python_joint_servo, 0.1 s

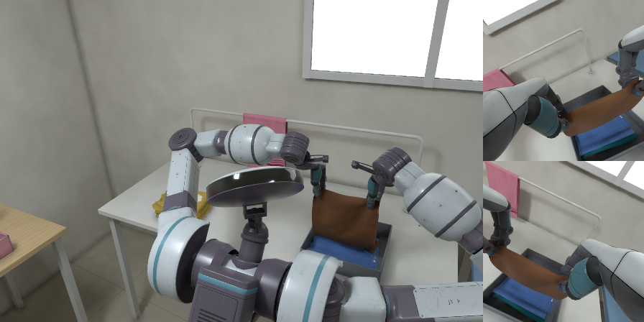R joints 123 68 -54 131 82 -91 64, 600 -236 1100, 1 16 -99, 100 0 1, 0, tips 21 49 153, 30 66 155, 6 62 154. L joints 144 33 -79 125 77 -93 96, 601 -50 1101, 1 -16 -99, -100 -1 -1, 0, tips 21 -50 152, 29 -68 155, 6 -65 154. Torso joints 293. Base. Camera -554 -367 1816, 79 43 -44, 46 -89 -4
right.servo_j([2.145, 1.186, -0.938, 2.286, 1.424, -1.594, 1.109])
right.gripper.move(0.000)
right.move_thumb(0.021, 0.049, 0.153)
right.move_index(0.030, 0.066, 0.155)
right.move_middle(0.006, 0.062, 0.154)
left.servo_j([2.520, 0.571, -1.377, 2.180, 1.350, -1.618, 1.668])
left.gripper.move(0.000)
left.move_thumb(0.021, -0.050, 0.152)
left.move_index(0.029, -0.068, 0.155)
left.move_middle(0.006, -0.065, 0.154)
torso.move(0.293)
base.move(0.000, 0.000, 0.000)

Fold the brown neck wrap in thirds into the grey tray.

right.servo_j([2.118, 1.209, -0.940, 2.321, 1.412, -1.578, 1.122])
right.move_thumb(0.023, 0.058, 0.150)
right.move_index(0.030, 0.058, 0.152)
right.move_middle(0.006, 0.059, 0.152)
left.servo_j([2.501, 0.571, -1.386, 2.213, 1.333, -1.620, 1.698])
left.move_thumb(0.023, -0.059, 0.150)
left.move_index(0.029, -0.061, 0.152)
left.move_middle(0.006, -0.064, 0.153)
